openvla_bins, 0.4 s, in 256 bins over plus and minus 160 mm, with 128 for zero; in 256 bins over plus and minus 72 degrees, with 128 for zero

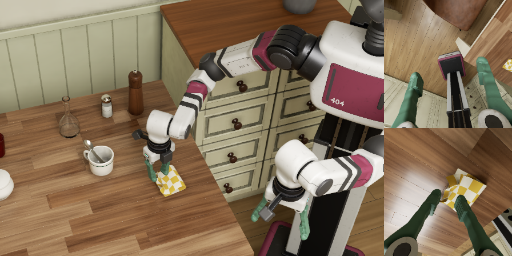R -101 136 1943, -5 71 70, 78 -41 47, 28. L 197 212 1426, -5 71 70, -91 -31 26, 100. Camera 1532, 5 -71 -70

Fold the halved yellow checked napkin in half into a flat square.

139 120 129 131 84 85 114 128 128 128 128 128 128 255
